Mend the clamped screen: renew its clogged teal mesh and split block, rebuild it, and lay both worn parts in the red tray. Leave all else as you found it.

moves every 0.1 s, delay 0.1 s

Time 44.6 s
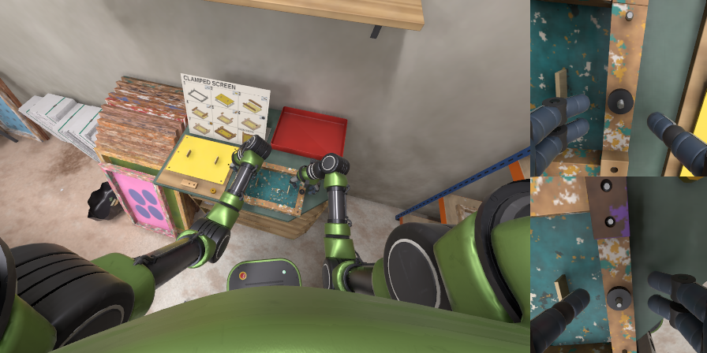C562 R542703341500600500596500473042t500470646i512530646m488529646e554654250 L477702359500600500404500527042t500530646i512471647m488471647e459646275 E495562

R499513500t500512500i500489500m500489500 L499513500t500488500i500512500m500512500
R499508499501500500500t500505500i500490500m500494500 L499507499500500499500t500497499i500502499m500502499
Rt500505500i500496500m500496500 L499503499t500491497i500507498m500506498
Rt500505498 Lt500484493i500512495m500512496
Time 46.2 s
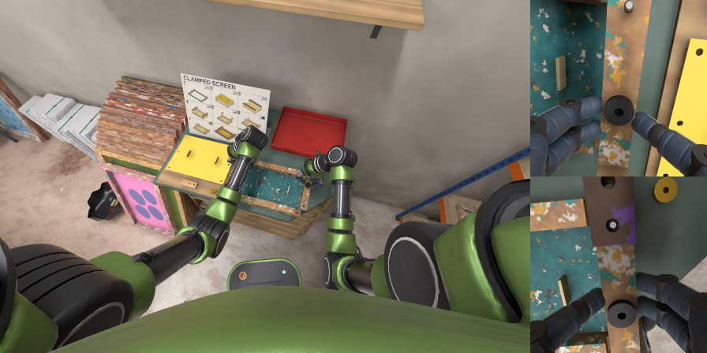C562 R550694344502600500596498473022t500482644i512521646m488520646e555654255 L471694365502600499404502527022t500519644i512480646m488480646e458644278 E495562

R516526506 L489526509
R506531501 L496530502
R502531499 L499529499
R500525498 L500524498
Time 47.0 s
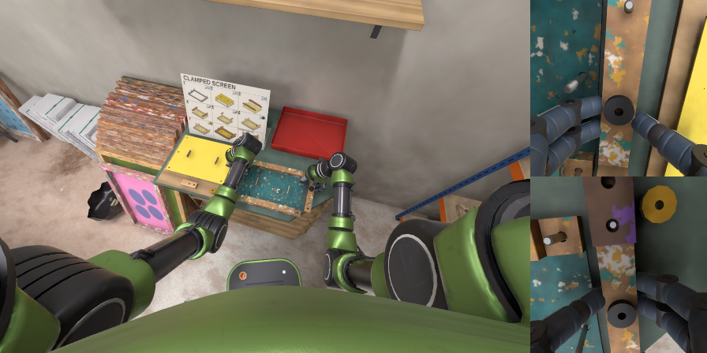C562 R553708345503600500596497473022t500482644i512520646m488520646e555654255 L470707366502600499404503527022t500519644i512480646m488480646e458644280 E495562

L499500499
hold
R499500499
Lt500490497i500509498m500509498
Lt500501500i500501500m500501500
L500499499t500501500i500499500m500499500
L499499499t500502500i500497500m500497500
L499494499t500503500i500496500m500496500
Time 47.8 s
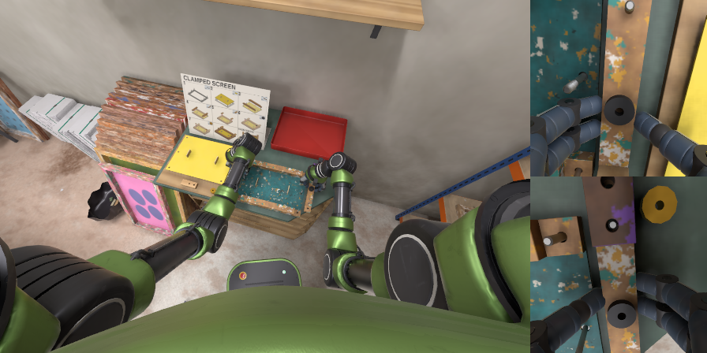C562 R553708345503600500596497473022t500482644i512521646m488520646e555654255 L469707366502600499404503527027t500521644i512478646m488478646e457644280 E495562

Rt500520492i500481493 L499485499t500509500i500491500m500491500
L501475499t500512501i500490500m500490500
L502466500500502500500
L510468500500510500500t500506501i500495500m500495500
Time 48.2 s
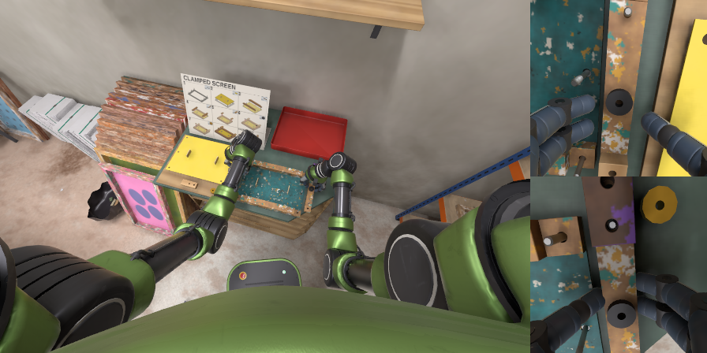C562 R553708345503600500596497473022t500481644i512520646m488520646e555654255 L470700366502600499404502528046t500532645i512469646m488469646e458644280 E495562

L523477501500523500500
L535488502501535500500t500502500
L542494503501542500500
L545497503502545500500
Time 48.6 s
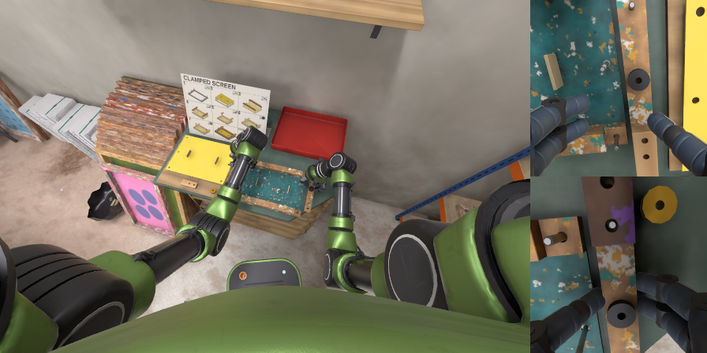C562 R553708345503600500596497473022t500481644i512520646m488520646e555654255 L480695367502600499419502559051t500535645i512467646m488467646e460644278 E495562

L547499503502546500500
L547499503502547500500
L546499503501547500500
L546499503501546500500
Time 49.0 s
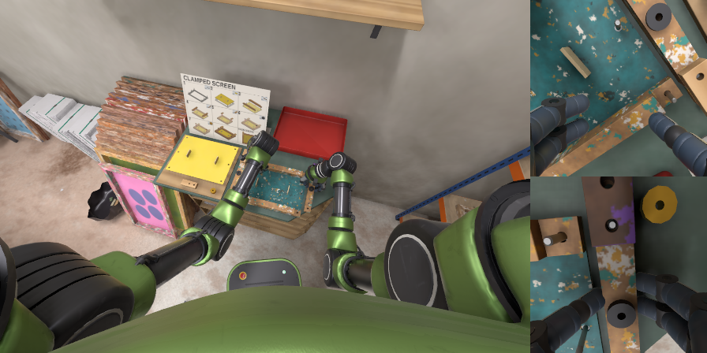C562 R553708345503600500596497473022t500481645i512520646m488520646e555654255 L496694368500600499462501593052t500535645i512467646m488467646e463645276 E495562

L546499503501546499500
L543502503501543499500
L538508503501538499500
L528514501501528499500
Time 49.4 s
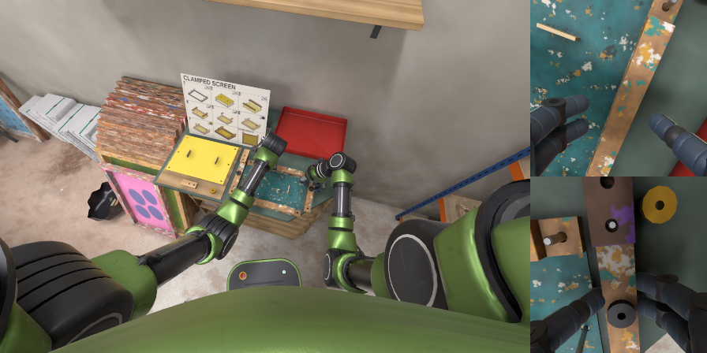C562 R553708345503600500596497473022t500481645i512520646m488520646e555654255 L511695370500600499513501599052t500535645i512466646m488467646e466643277 E495562

L516519501501516499500
L506517499500507499500
L501511499
Ri500481492m500480492
